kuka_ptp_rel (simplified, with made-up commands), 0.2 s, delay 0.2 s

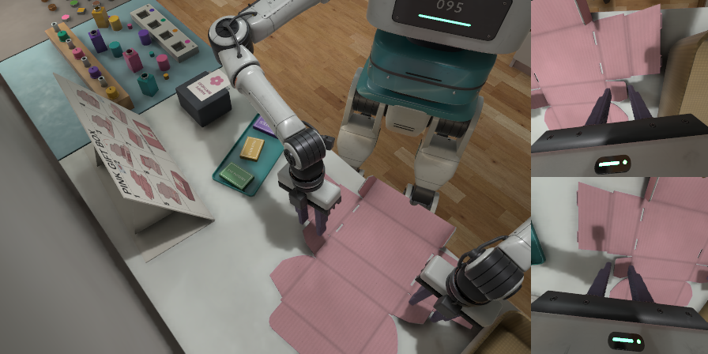R joints 79 34 -89 89 -97 77 -107, 511 -135 55, 4 12 -99, 31 94 13, 40. L joints 81 16 -91 47 -87 80 -169, 602 142 48, -4 -12 -99, 32 94 -13, 40. Torso joints 353. Base. Camera 932 -30 910, -49 -25 -84, -39 92 -5

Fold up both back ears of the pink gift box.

R: PTP_REL {A1 -0.63, A2 -0.36, A3 -0.12, A4 -0.24, A5 -0.71, A6 -1.12, A7 0.12}
L: PTP_REL {A1 -0.62, A2 -0.02, A3 -0.08, A4 0.52, A5 -0.18, A6 -0.86, A7 0.46}
